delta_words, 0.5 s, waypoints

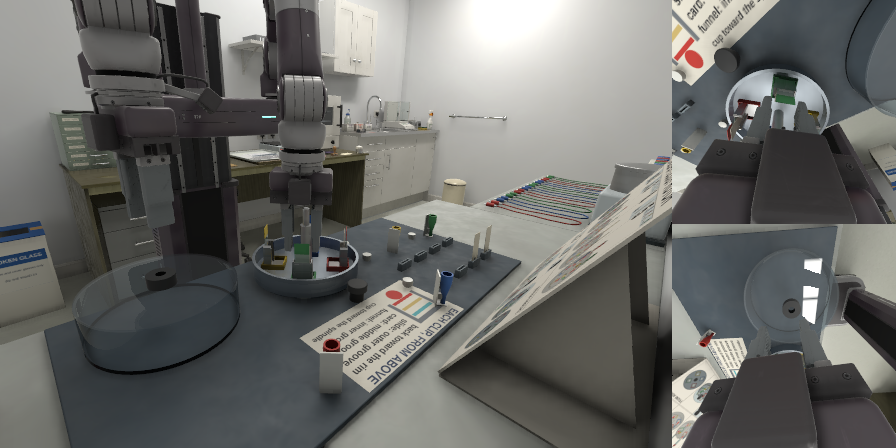R -227 128 384, 0 100 0, -79 0 61, 43. L -50 215 504, 0 100 0, -100 0 0, 34. Base. Camera 1129, 1 34 94, 100 -3 0

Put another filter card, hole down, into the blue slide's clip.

R right 0 L right 69 up 43 away 22 ccw 9 B500500500
